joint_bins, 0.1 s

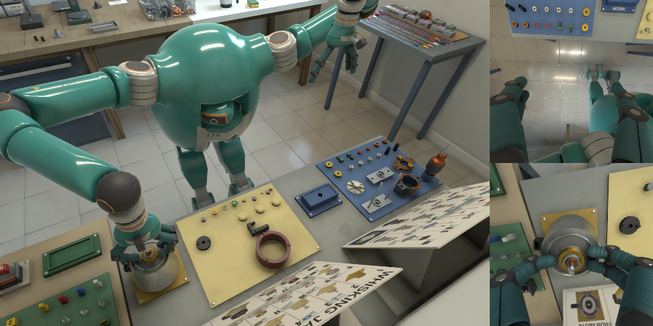R joints 117 92 -92 107 -78 80 134, 484 -347 85, 0 0 -100, 8 100 0, 41, tips 0 -30 129, 12 28 130, -12 28 130. L joints 110 116 -38 134 -42 108 -31, 258 314 274, 0 0 -100, 0 -100 0, 126, tips 0 75 145, 12 -74 147, -12 -74 147. Torso joints 388. Base. Camera 849 -295 709, -61 32 -72, 46 89 1

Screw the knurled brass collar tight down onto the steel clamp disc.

130 129 130 128 130 132 128 86 128 128 128 128 128 128 128 128 128 128 128 128 128 128 128 128 255 128 128 128 128 128 128 128 128 128 128 128 128 128
